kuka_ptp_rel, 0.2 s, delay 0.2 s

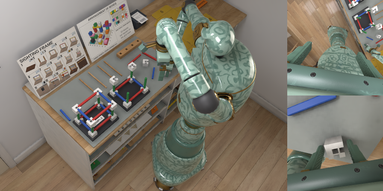R joints 20 81 -84 128 46 -61 100, 147 -354 35, 0 0 -100, -26 -97 0, 57. L joints 150 25 -101 84 -93 141 -172, 326 123 674, 0 0 -100, 0 -100 0, 110. Torso joints 496. Base. Camera 508 889 1612, -10 -55 -83, -100 5 9

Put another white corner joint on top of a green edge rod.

R: PTP_REL {A1 -0.05, A2 -0.11, A3 0.04, A4 -0.17, A5 0.05, A6 0.09, A7 0.38}
R: GRIP(16.7)
